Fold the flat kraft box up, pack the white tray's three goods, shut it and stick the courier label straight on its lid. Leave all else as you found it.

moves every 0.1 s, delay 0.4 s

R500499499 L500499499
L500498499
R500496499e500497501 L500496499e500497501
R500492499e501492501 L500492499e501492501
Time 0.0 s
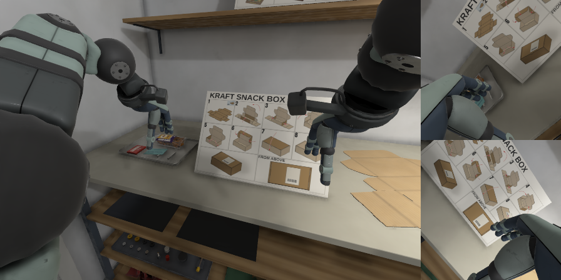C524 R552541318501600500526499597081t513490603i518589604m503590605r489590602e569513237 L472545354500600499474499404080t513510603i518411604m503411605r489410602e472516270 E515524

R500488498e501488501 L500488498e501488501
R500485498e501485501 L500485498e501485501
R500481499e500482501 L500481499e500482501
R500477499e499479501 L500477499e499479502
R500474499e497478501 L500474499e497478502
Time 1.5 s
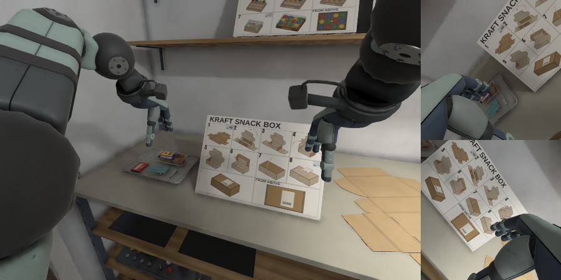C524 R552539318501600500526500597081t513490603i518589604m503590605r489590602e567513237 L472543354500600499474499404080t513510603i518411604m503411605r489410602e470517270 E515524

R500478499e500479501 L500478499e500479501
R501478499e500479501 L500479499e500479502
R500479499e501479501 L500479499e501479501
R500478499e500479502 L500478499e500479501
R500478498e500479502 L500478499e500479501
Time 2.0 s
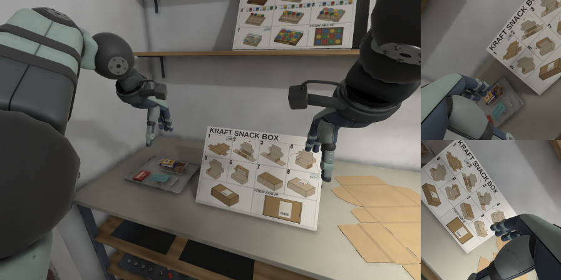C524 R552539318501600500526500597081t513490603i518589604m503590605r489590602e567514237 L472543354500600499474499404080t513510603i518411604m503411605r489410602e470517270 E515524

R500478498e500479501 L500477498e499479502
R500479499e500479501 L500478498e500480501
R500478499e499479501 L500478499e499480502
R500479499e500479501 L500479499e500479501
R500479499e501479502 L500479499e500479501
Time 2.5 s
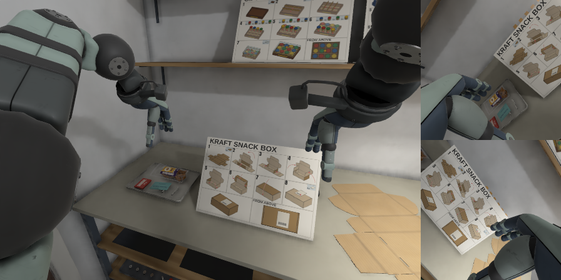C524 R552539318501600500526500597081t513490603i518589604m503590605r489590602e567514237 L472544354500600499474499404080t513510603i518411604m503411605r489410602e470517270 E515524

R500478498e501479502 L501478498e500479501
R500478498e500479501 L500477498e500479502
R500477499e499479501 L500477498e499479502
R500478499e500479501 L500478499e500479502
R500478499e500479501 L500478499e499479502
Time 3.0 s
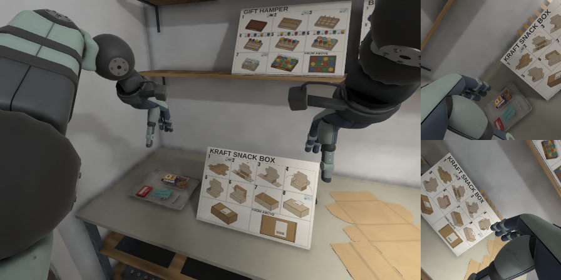C524 R552539318501600500526500597081t513490603i518589604m503590605r489590602e567514237 L472544354500600499474499404080t513510603i518411604m503411605r489410602e470517270 E515524

R500478498e500479501 L500478499e500479501
R500478498e500479502 L500478499e500479501
R500478498e500479502 L500478498e500479501
R500478499e500479501 L500478498e500479502
R500480499e502479501 L500480498e502480501
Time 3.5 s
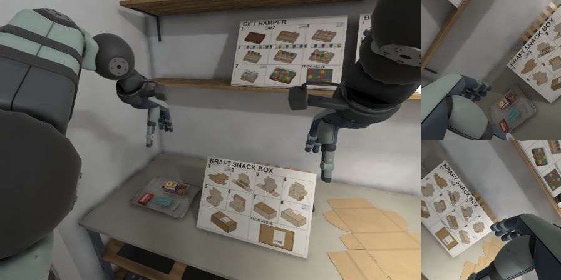C524 R552539318501600500526500597081t513490603i518589604m503590605r489590602e567514237 L472543354500600499474499404080t513510603i518411604m503411605r489410602e470517270 E515524

R500484499e505480501 L500484499e505480501
R501488499e505485502 L500488499e504485501
R501492498e502491502 L501492499e502491501
R500496498
L500498498
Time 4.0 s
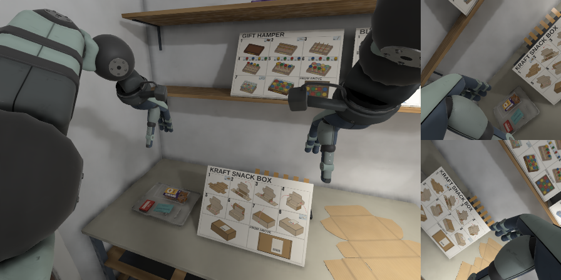C524 R552540318501600500526500597081t513490603i518589604m503590605r489590602e567514237 L472544354500600499474499404080t513510603i518411604m503411605r489410602e471517270 E515524

L499498498
hold
hold
hold
E490503
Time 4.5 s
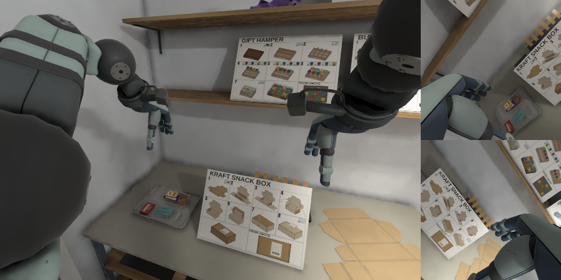C524 R552541318501600500526500597081t513490603i518589604m503590605r489590602e569513237 L473545354500600499474499404080t513510603i518411604m503411605r489410602e472516270 E515524

E466509
E433518
E400528
E373535
E356540
E352541
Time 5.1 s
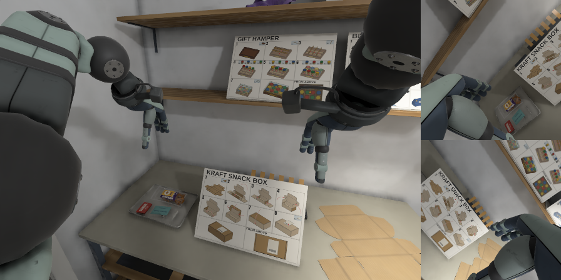C525 R548541320501600500522500598081t513490603i518589604m503590605r489590602e568512240 L467545353500600499478499403080t513510603i518411604m503411605r489410602e470516268 E513525

E362538
E384532
E416523
hold
hold
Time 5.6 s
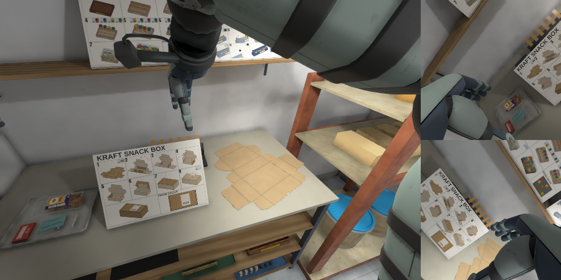C535 R483536329500600501459500591081t513490603i518589604m503590605r489590602e547508277 L398540307501600499541499409080t513510603i518411604m503411605r489410602e451511241 E476535

hold
hold
hold
hold
hold
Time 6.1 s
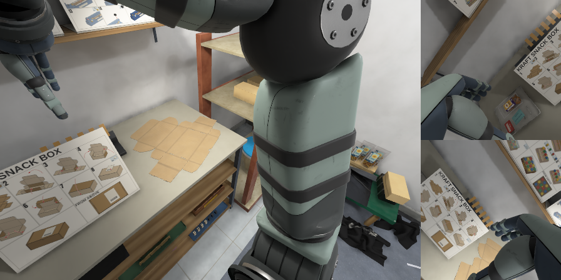C542 R442534312500600501424500565081t513490603i518589604m503590605r489590602e521505292 L374538256501600500576499434080t513510603i518411604m503411605r489410602e450509218 E451542

B500499500
B502494499
B505486499
B509476498
B512468497
B514459496
B517452495
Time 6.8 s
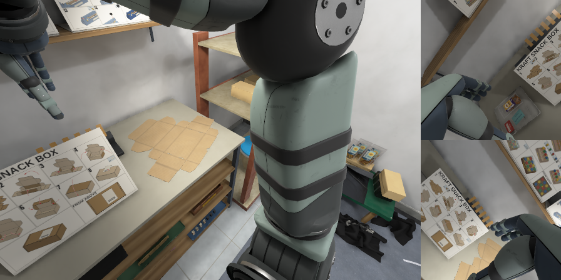C542 R441533311500600501424500565081t513490603i518589604m503590605r489590602e521505293 L374538255501600500576499435080t513510603i518411604m503411605r489410602e450509219 E450542

B519446495
B521442495
B521438495
B523435494
B523433493
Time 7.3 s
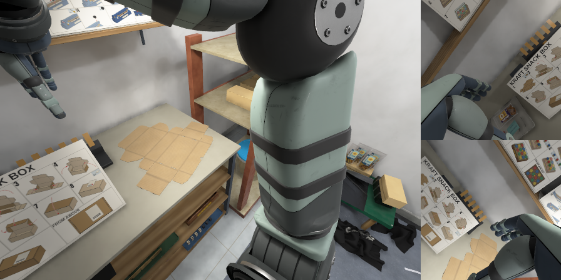C542 R441534312500600501424500565081t513490603i518589604m503590605r489590602e522506293 L374538256501600500576499435080t513510603i518411604m503411605r489410602e450509219 E450542

B523434493
B523435494
B522438495
B520442495
B518448495
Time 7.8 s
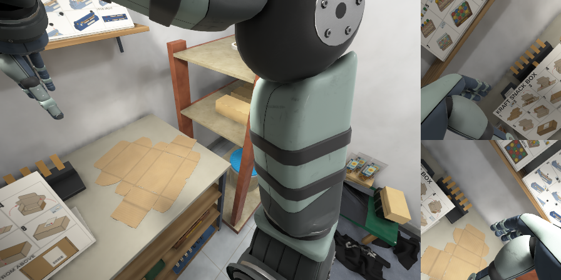C542 R441533311500600501424500565081t513490603i518589604m503590605r489590602e523505296 L374538255501600500576499435080t513510603i518411604m503411605r489410602e451509222 E450542

B517454495
B514461496
B511469497
B508477498
B505486499
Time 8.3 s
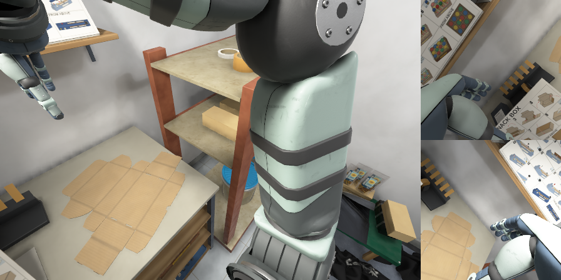C542 R441534311500600500424500565081t513490603i518589604m503590605r489590602e521505291 L374538255501600499576499435080t513510603i518411604m503411605r489410602e450508217 E450542

hold
hold
hold
hold
hold
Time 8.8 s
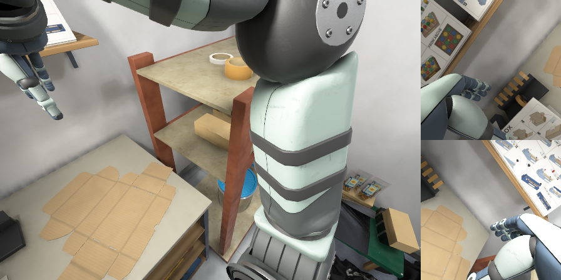C542 R441534311500600500424500565081t513490603i518589604m503590605r489590602e520505290 L374537254501600499576499435080t513510603i518411604m503411605r489410602e450508216 E450542

hold
hold
hold
R501499498
hold
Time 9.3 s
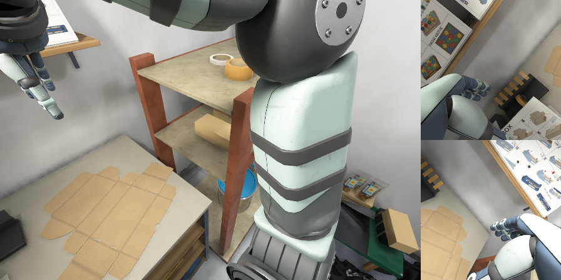C542 R441533311500600501424500565081t513490603i518589604m503590605r489590602e521505292 L374538255501600500576499435080t513510603i518411604m503411605r489410602e450509218 E450542

hold
E512504
E538514
E572526
E600536
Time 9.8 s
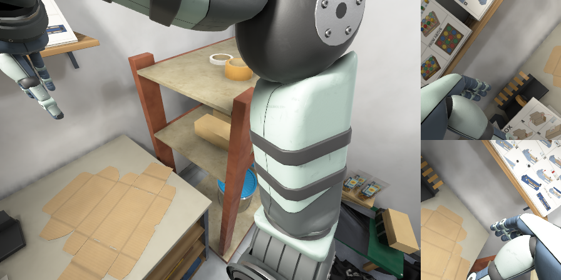C542 R441533311500600501424500565081t513490603i518589604m503590605r489590602e521505292 L374538255501600500576499435080t513510603i518411604m503411605r489410602e450509218 E450542

E613540
E606538
E581529
hold
hold
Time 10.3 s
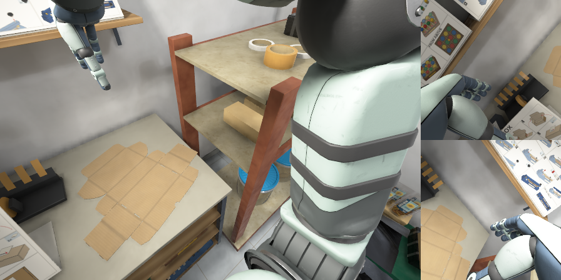C545 R457532322500600501437500577081t513490603i518589604m503590605r489590602e532504288 L381536278501600499563499422080t513510603i518411604m503411605r489410602e449507229 E460546

hold
hold
hold
hold
hold
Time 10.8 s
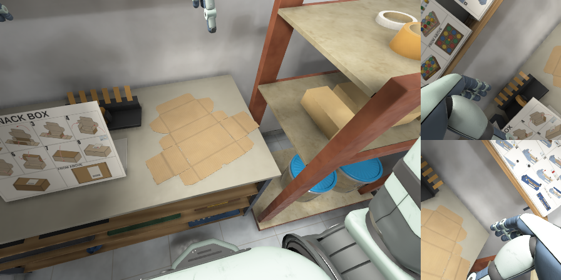C555 R503529336501600501478500597081t513490603i518589604m503590605r489590602e556501272 L416533330500600499522499402080t513510603i518411604m503411605r489410602e455504255 E487555

R500500499
R499503502499498500500
R498508508498494499500
R496515516496491499500
R493523523495487499500
R492531530495483499500
R493538534494479499500
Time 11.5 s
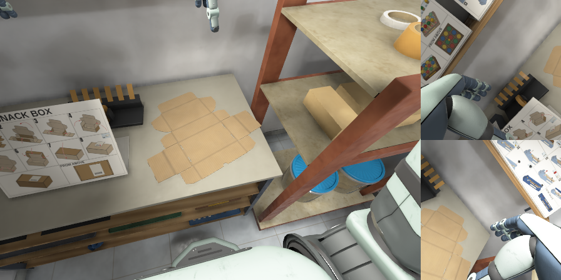C555 R503530337501600500476501597081t513490603i518589604m503590605r489590602e556501273 L416533331500600499521499402080t513510603i518411604m503411605r489410602e455504256 E487555

R493546536494477500500
R495554538495475501500
R497562539496474502500
R500569538497473503500
R503574534499473504500
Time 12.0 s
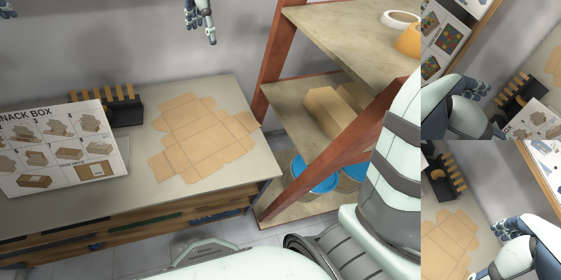C555 R500546351505599490449511585081t513490603i518589604m503590605r489590602e555507286 L416533331500600499521499402080t513510603i518411604m503411605r489410602e455504256 E487555

R506578529501474504500
R510580523502476504500
R513579517503477505500
R515577511504478505500
R516571506504480505500
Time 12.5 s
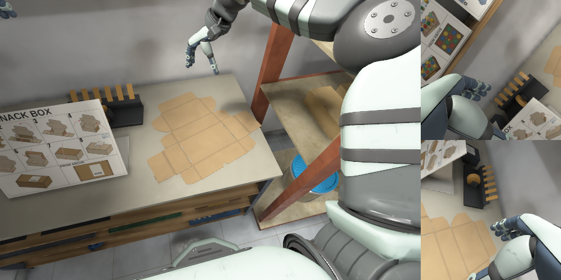C555 R499582371507599487414513550081t513490603i518589604m503590605r489590602e556526306 L416533331500600499521499402080t513510603i518411604m503411605r489410602e455504255 E487555

R515564501504483504500
R515555497504486503500
R513544495504488503500
R510533495503491502500
R506520496502495501500
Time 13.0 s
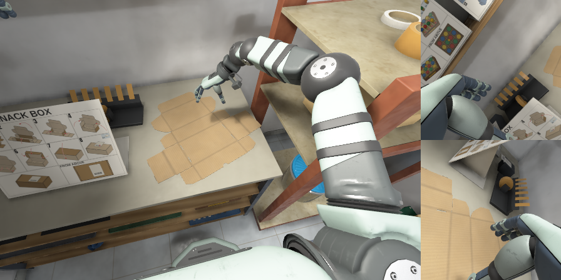C555 R505619379504600494401505515081t513490603i518589604m503590605r489590602e558551318 L416533331500600499521499402080t513510603i518411604m503411605r489410602e455504255 E487555

R503510497501498501500
R501502498
R500499498500500500500
hold
hold
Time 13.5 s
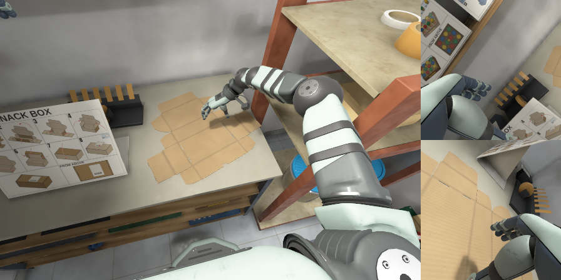C555 R511641378500600500400500495081t513490603i518589604m503590605r489590602e560564320 L416533330500600499521499402080t513510603i518411604m503411605r489410602e455504255 E487555

hold
hold
R500498497
hold
hold
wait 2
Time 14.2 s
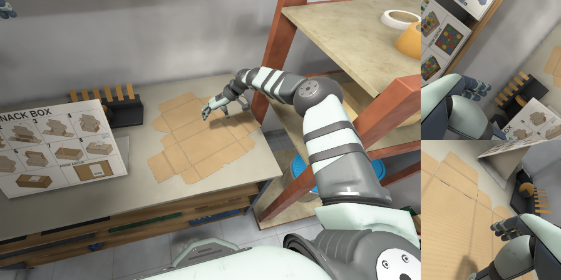C555 R511641378500600500400500495081t513490603i518589604m503590605r489590602e560565321 L416533331500600499521499402080t513510603i518411604m503411605r489410602e455504255 E487555

L501502500500501500500
L504507504500504499500
L509514511499507499500
L515523517499511498500
L521531522499516497500
L526538525499519495500e492511518
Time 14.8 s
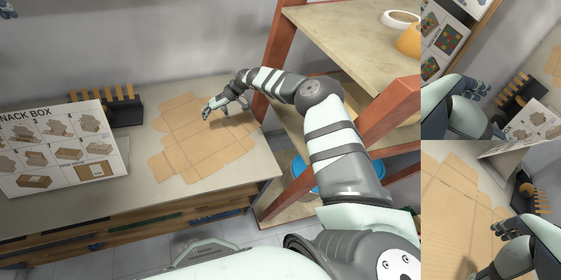C555 R511641378500600500400500495081t513490603i518589604m503590605r489590602e561564321 L417534331500600499520499402080t513510603i518411604m503411605r489410602e455504255 E487555

L533545527500522494500e491513521
L539552527501524492500e491517524
L546558526503525491500e491521528
L553563524505526489500e491525530
L559564519507526486500e491528531
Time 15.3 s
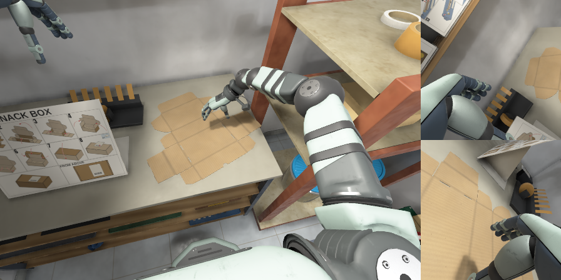C555 R511641377500600500400500495081t513490603i518589604m503590605r489590602e560564320 L428549342506600496494497400080t513510603i518411604m503411605r489410602e453508262 E487555

L564565514509525484500e490532532
L569564509512523482500e490537531
L572561503515519480500e490541529
L573555497516514479500e491544527
L573549492517509478500e493548526
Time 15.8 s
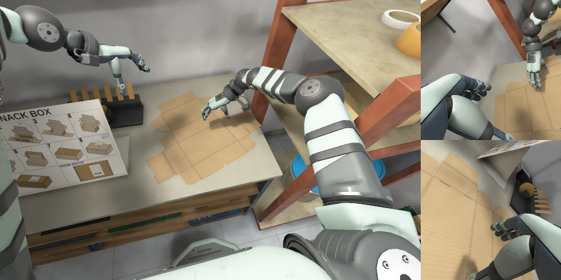C555 R511641377500600500400500495081t513490603i518589604m503590605r489590602e561564320 L456582355525597497450511414080t513510603i518411604m503410605r489410602e449518276 E487555

L570542489517503478500e495551523
L566535486517496479500e494553519
L560528485516490482500e494555515
L552522486514485485500e497555511
L542517487510481489500e499555506
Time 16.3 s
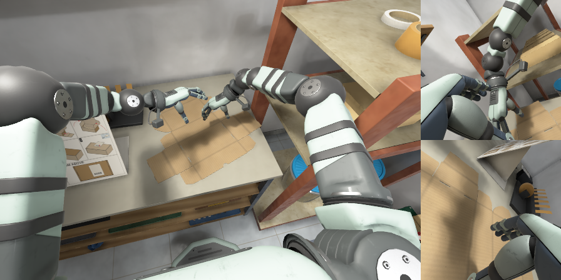C555 R511641377500600500400500495081t513490603i518589604m503590605r489590602e561564320 L495611355559580511441552439080t513510603i518411604m503410605r489410602e446539290 E487555

L533515488506478493500e498554503
L524513489502476497500e498554499
L515512489498475501500e498552495
L507512490494475505500e500547492
L500515489490477508500e502545490
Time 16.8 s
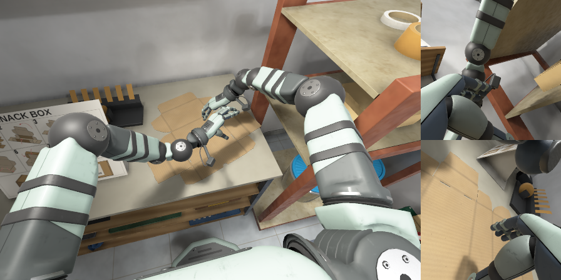C555 R511642377500600500400500495081t513490603i518589604m503590605r489590602e561564320 L523623350570555545474579444080t513510603i518411604m503410605r489410602e444566297 E487555

L494516488487479510500e501542487
L490517487485482511500e501539485
L487517485483486512500e500536484
L484518484481489513500e499534482
L483518483480492512500e499532482
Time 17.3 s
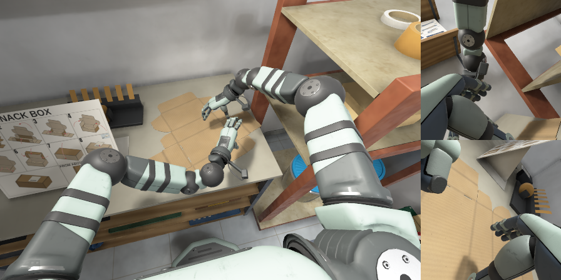C555 R511641377500600500400500495081t513490603i518589604m503590605r489590602e560564320 L527632346540566563496571429080t513510603i518411604m503410605r489410602e443592294 E487555

L482517482481494511500e500529482
L483515482482496510500e501525483
L484513482483498508500e501522483
L486511483484499507500
L487510485487500505500
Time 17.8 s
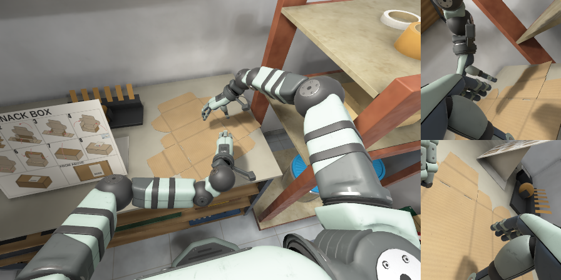C555 R511641377500600500400500495081t513490603i518589604m503590605r489590602e560564320 L519642337511590542501542409080t513510603i518411604m503410605r489410602e444610286 E487555

L489508487489500504500
L492506490492500503500
L495503493495501502500
L497501496
L499500497499500500500
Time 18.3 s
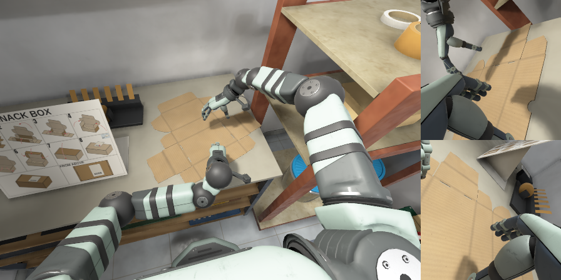C555 R511641377500600500400500495081t513490603i518589604m503590605r489590602e560564320 L511649328498599514499514401080t513510603i518411604m503410605r489410602e443620278 E487555

hold
hold
hold
hold
L499498499
